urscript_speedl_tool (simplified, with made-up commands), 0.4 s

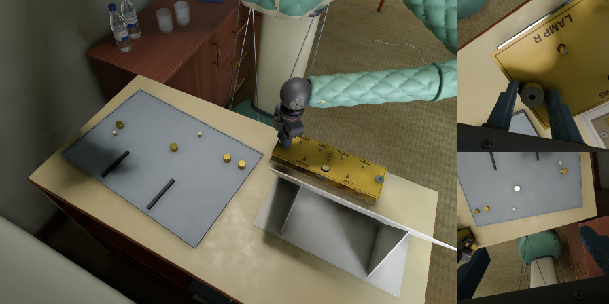R -221 296 663, 0 100 0, -85 0 53, 110. L 189 773 595, 0 100 0, 31 0 -95, 35. Camera 1660, 1 82 58, 100 -1 0

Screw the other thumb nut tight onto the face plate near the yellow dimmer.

right: speedl(in_tool([0.000, 0.000, 0.000, 0.00, 0.00, 0.00]), a=5)
right: rq_move(0)
left: speedl(in_tool([0.001, -0.001, -0.001, -0.02, -0.01, -1.00]), a=5)
left: rq_move(173)
